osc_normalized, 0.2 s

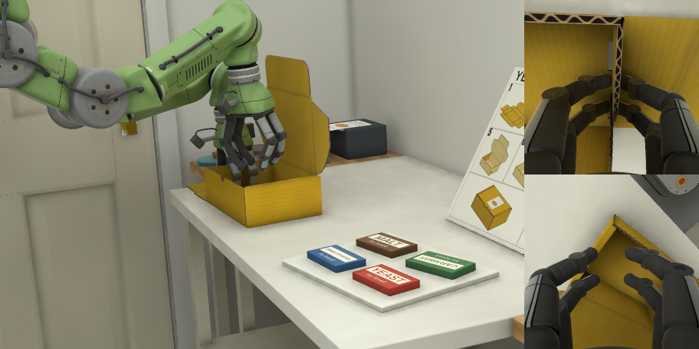R 499 -77 119, 8 0 -100, -65 76 -5, 30, tips 19 -23 147, 18 23 146, -18 23 146, -18 -23 146. L 528 132 16, 9 1 -100, -7 100 0, 1, tips 19 10 143, 18 -7 142, -18 -7 143, -18 8 143. Base. Camera 10 -1593 467, 30 92 -23, 94 -33 -7

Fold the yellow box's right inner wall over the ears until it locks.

[-0.112, 0.078, -0.001, -0.056, -0.054, 0.570, 0.55, 0.000, -0.010, 0.004, 0.000, 0.009, 0.003, 0.000, 0.009, 0.003, 0.000, -0.008, 0.003, -0.002, -0.002, 0.002, 0.000, 0.000, 0.000, 0.80, 0.000, 0.022, 0.010, 0.000, -0.028, 0.012, 0.000, -0.033, 0.013, 0.000, 0.035, 0.017, 0.000, 0.000, 0.000]
